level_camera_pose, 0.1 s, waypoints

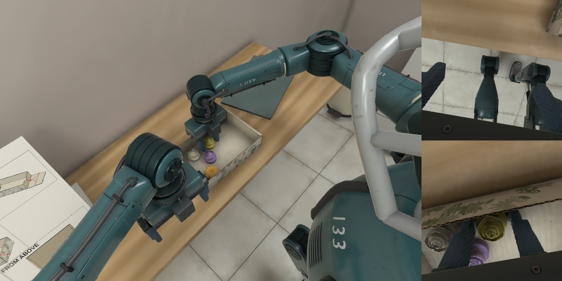R -63 640 464, 0 100 0, 75 0 66, 44. L -106 506 191, -1 100 0, 75 1 66, 110. Base. Camera 1477, -7 80 59, 100 9 0
R484660366500600500575500566044 L473627298499600500575501566110 B500500500

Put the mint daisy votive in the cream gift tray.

R484651366500600500575500566044 B501500500
